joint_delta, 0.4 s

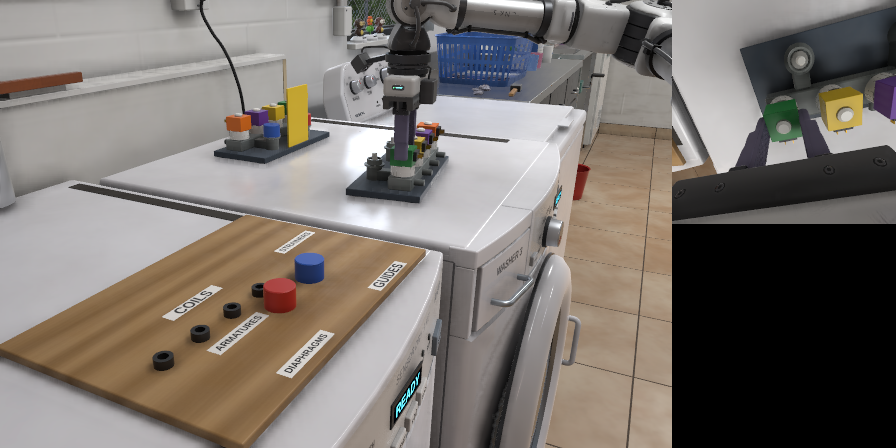R joints 76 100 -81 105 -78 96 23, 681 -182 78, 0 0 -100, 13 -99 0, 35. Torso joints 689. Base. Camera 342 712 317, 43 -83 -36, -89 -46 0

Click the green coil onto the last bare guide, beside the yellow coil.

R500500500501500499500515 T501 B500500500
